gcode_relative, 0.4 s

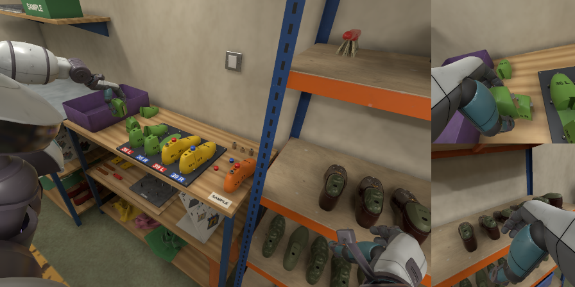R 690 -281 1081, 39 58 -72, 90 -38 19, 80, tips 21 8 153, 30 108 155, 6 108 154. L 426 797 1008, 14 -14 -98, -70 -71 0, 52, tips 21 -22 153, 30 -95 154, 6 -94 154. Base. Camera 268 -335 1514, 46 68 -57, 84 -54 4

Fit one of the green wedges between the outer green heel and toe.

T1 G91 G1 X0.0 Y0.0 Z0.0 A0.0 B0.0 C0.0 S79.6
T2 G91 G1 X24.2 Y-44.8 Z0.6 A0.4 B0.0 C22.2 S37.7
